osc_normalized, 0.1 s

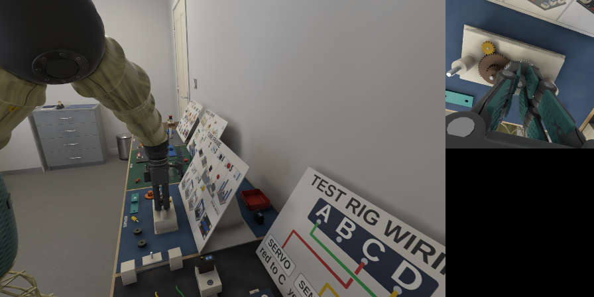R 599 -189 75, -1 -1 -100, -32 -95 1, 10. Camera 357 -850 520, 58 74 -34, 79 -61 1

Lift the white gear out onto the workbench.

[0.001, -0.001, 0.026, 0.000, 0.000, 0.000, 0.89]
